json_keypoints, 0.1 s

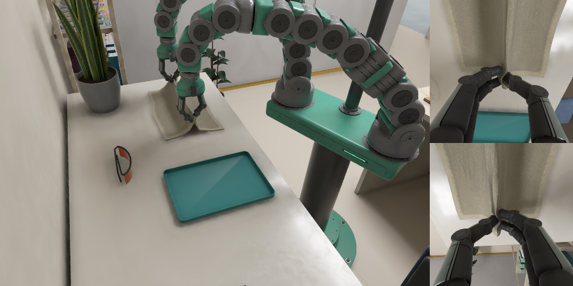R 446 -546 68, 1 -1 -100, 92 -39 1, 0, tips 0 -13 145, 12 2 146, -12 2 146. L 559 -281 66, 1 -1 -100, -92 39 -2, 0, tips 0 10 145, 12 -6 147, -12 -5 147. Camera 1120 437 692, -53 -57 -63, -73 68 0
{"right": {"points": [445.6, -544.7, 188.3, 437.3, -541.6, 68.3, 455.6, -549.4, 68.4], "thumb": [0.0, -13.5, 144.8], "index": [11.5, 2.2, 145.9], "middle": [-11.5, 2.3, 146.2]}, "left": {"points": [557.4, -279.5, 186.4, 549.6, -277.1, 66.3, 568.0, -285.0, 66.6], "thumb": [0.0, 10.0, 145.3], "index": [11.5, -6.4, 146.8], "middle": [-11.5, -5.5, 146.9]}}

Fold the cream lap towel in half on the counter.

{"right": {"points": [459.2, -544.8, 231.4, 450.2, -541.1, 111.4, 468.6, -549.0, 111.4], "thumb": [0.0, 8.2, 133.6], "index": [11.5, -13.3, 137.2], "middle": [-11.5, -14.2, 137.2]}, "left": {"points": [569.6, -278.0, 230.3, 563.0, -276.6, 110.1, 581.3, -284.5, 110.6], "thumb": [0.0, -12.6, 133.5], "index": [11.5, 11.9, 138.0], "middle": [-11.5, 12.8, 138.1]}}
